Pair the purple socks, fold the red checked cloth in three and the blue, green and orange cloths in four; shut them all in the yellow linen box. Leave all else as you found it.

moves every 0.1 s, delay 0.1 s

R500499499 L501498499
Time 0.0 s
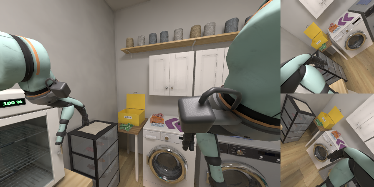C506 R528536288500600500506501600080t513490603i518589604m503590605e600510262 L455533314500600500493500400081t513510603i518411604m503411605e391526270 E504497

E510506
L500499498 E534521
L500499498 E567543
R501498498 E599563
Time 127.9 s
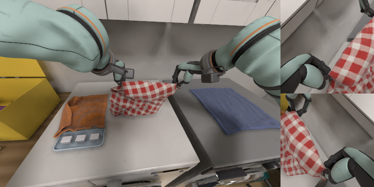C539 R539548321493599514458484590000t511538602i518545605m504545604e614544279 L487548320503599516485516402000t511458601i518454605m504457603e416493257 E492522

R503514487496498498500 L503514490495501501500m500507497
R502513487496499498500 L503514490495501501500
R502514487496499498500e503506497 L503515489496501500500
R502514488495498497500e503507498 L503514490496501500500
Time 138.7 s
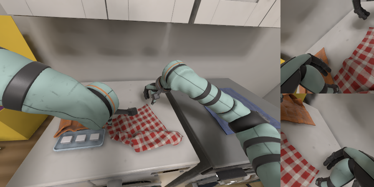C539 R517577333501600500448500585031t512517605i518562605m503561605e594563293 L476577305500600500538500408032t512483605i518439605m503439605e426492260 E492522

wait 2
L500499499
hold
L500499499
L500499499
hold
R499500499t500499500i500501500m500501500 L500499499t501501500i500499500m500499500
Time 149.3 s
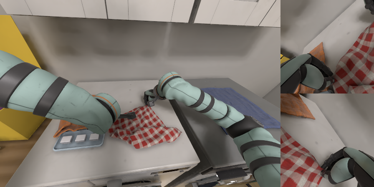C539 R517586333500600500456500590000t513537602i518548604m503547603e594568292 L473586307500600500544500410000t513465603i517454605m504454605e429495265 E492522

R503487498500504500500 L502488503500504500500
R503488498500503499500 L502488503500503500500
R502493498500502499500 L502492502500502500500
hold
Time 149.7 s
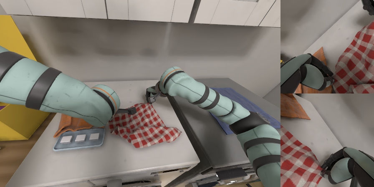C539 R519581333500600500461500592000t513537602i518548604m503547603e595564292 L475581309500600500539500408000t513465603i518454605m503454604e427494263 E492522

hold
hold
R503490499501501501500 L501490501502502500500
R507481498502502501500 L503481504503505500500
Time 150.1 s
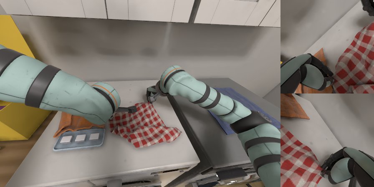C540 R519580333500600500462500592000t513537602i518548604m503547603e595563292 L475580309500600500538500407000t513465603i518454605m503454604e427494263 E492522

R510478498503502501500 L505478505503506501500
R510477498503501501500 L505479505503506501500
R509478499503501501500 L504479506503505501500
R509479499503502501500e504494498 L504478506503505500500
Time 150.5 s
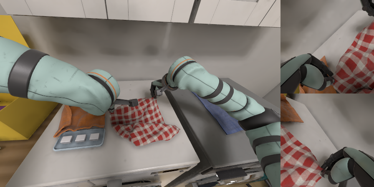C539 R523570333498600504464495593000t513537602i518548604m503547603e598558292 L477571312499600505529505405000t513465603i518454605m503454604e425492260 E492522

R509478499502502501500 L504478505503506500500
R509478499502502501500 L504478505503506501500
R508477498503502501500 L504478504504505501500
R506477498504501501500 L504477504504505500500e493503499
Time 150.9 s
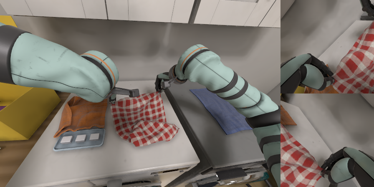C539 R528562333497600508467491594000t513537602i518548604m503547603e601554290 L479562315498600509521509403000t513465603i518454605m503454604e423491258 E492522

R506476498505501501500 L504476504505505500500e490507502
R505476498505501501500 L502477503505504501500e493504501
R505476498504501502500 L502477503505504501500
R506476497504501502500 L503476503505504500500
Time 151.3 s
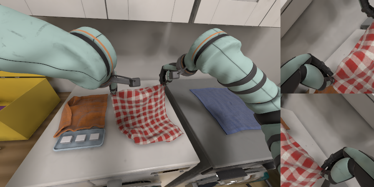C539 R530551333495599515469484594000t513537602i518548604m503547603e603548289 L481552318498599516514516402000t513465603i518454605m503454604e420491256 E492522

R506476497505501501500 L504476503504505500500
R506476498505501501500 L504477503504505501500e496503501
R505477499504501501500 L503477503505504501500e494507504
R505476499504501501500 L502477504505504500500
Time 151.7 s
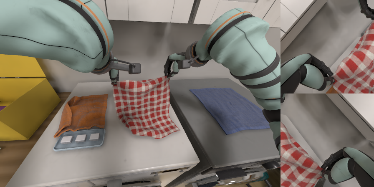C539 R533542333493597522471477593000t513537602i518548604m503547603e605544288 L483542320499597523507523403000t513465603i518454605m503454604e418491255 E492522

R504475498504500502500 L502475504505504500500
R503474497505500502500 L501474502505503500500
R502474498505500501500e495495503 L501474502505502500500
R502474499504500501500 L500474503505502500500
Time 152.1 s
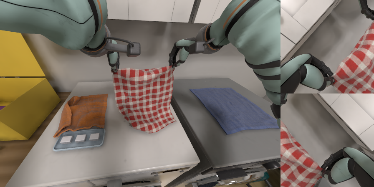C539 R535531332491595528472470591000t513537602i518548604m503547603e605539287 L484531322500596530502530405000t513465603i518454605m503454604e416491254 E492522

R502475499504500501500 L500475503505502500500
R501475498505500501500 L500474503505502500500e499502502
R501474498505500502500 L501474503505502500500e498505505
R502474498505500502500 L501475503505502500500e499504505
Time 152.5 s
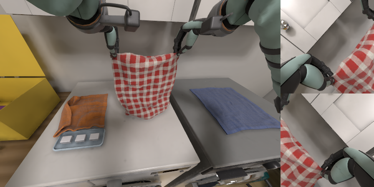C540 R536520332489593534472464589000t513537602i518548604m503547603e604535287 L484520324501593536499536407000t513465603i518454605m503454604e416490253 E492522

R502474499505500501500 L500475503505502500500e500501502
R502475498504500501500 L500476502504502500500e501499500
R501485498 L500485500503502499500
L500494499
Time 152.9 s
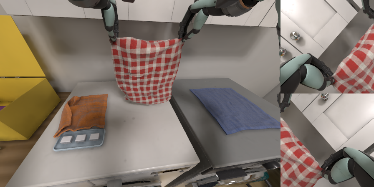C539 R537510333487591540473458587000t513537602i518548604m503547603e602531287 L485510326502591542496542409000t513465603i518454605m503454604e416491253 E492522

R499498499501500500500 L500499499500500500500
L500499499
hold
hold
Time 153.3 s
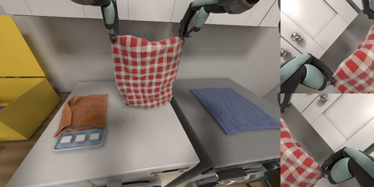C539 R537509333487590541473457586000t513537602i518548604m503547603e602531287 L485510326502591542496542410000t513465603i518454605m503454604e416491253 E492522

hold
hold
hold
R499499498
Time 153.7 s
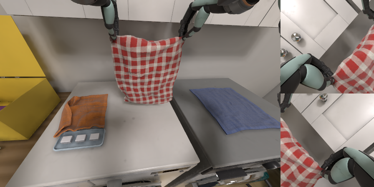C539 R537509333487590541473457586000t513537602i518548604m503547603e602531287 L485510326502591542496542410000t513465603i518454605m503454604e416491253 E492522

L499498498
hold
hold
hold
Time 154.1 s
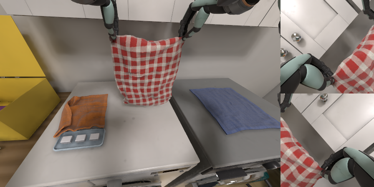C539 R537510332487590541473457586000t513537602i518548604m503547603e602531287 L485510326502591542496542410000t513465603i518454605m503454604e416491253 E492522

hold
hold
hold
hold
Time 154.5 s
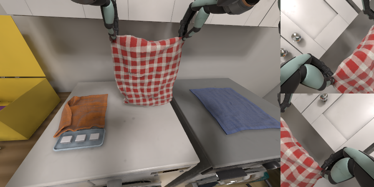C539 R537510333487590541473457586000t513537602i518548604m503547603e602531287 L485510326502591542496542410000t513465603i518454605m503454604e416491253 E492522

hold
hold
hold
hold
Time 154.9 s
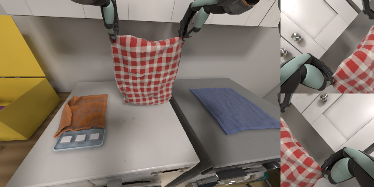C539 R537510333487590541473457586000t513537602i518548604m503547603e602531287 L485510326502591542496542410000t513465603i518454605m503454604e416491253 E492522

hold
hold
hold
hold
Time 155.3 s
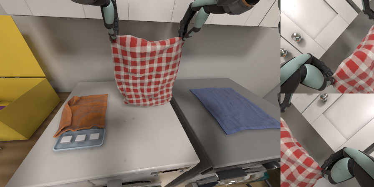C539 R537510333487590541473457586000t513537602i518548604m503547603e602531287 L485510326502591542496542410000t513465603i518454605m503454604e416491253 E492522

hold
hold
hold
hold
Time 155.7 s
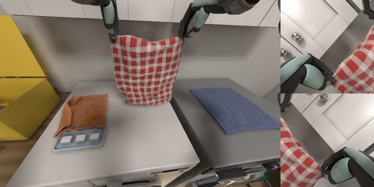C539 R537510333487590541473457586000t513537602i518548604m503547603e602531287 L485510326502591542496542410000t513465603i518454605m503454604e416491253 E492522

hold
R499502492497500499500 L498502492497500500500
R498506485493500498500 L497506485494500501500
R497506481493500497500 L497507482492500501500
R496506481493501497500 L497507482492500500500e496502500
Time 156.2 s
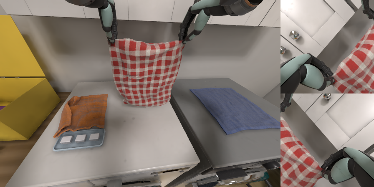C539 R536512328489593535472464589000t513537602i518548604m503547603e603529286 L484512322502593537496537407000t513465603i518454605m503454604e415490252 E492522

R496507482492500498500 L497507482492500500500e495506503
R497508484493500498500 L497508484493500501500
R498512490496500498500 L498513490495501501500
R499515496498500500500 L500516496
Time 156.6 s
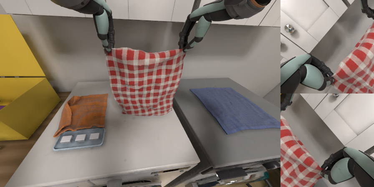C540 R535516321492596526472473592000t513537602i518548604m503547603e604524283 L483516315501596527495527404000t513465603i518454605m503454604e413491251 E492522

R500518499 L500518499
R500518500500500500500e503516503 L500517500e498504504
R499516505501500500500 L499517505501500500500e498508508
R498516510502500500500 L497516510502499499500
